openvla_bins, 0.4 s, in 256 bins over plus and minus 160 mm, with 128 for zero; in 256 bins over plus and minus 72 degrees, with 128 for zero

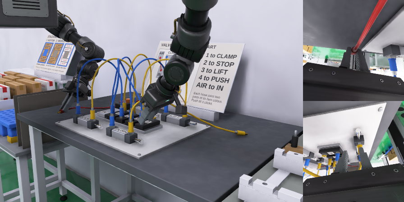R -17 54 891, -44 68 59, -63 23 -74, 30. L -365 33 1192, -40 84 -37, 75 7 -66, 15. Camera 345, 1 -97 -23

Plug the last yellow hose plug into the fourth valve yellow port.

203 124 136 120 115 91 68 152 114 132 134 153 97 1
